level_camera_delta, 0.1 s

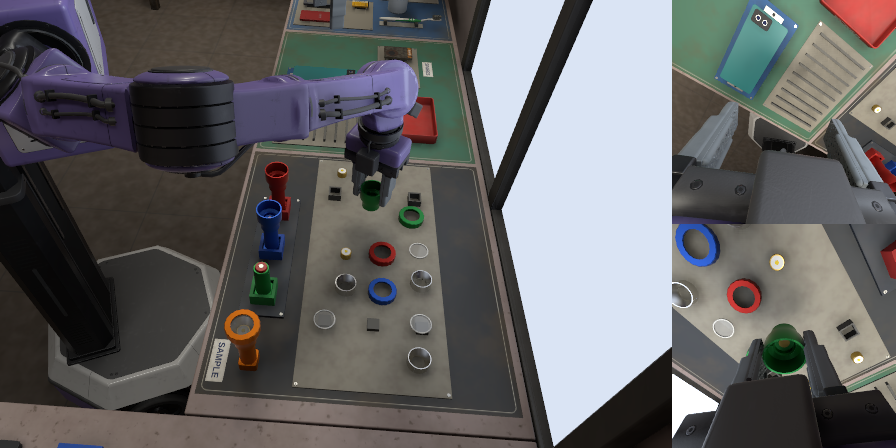R 91 616 615, 1 100 0, -86 1 51, 41. L 6 492 1020, 0 100 0, 35 0 -94, 94. Base. Camera 722, 3 75 66, 100 -4 0

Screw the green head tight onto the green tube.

R454463460499444502494 L500500500500500500500 B500500500
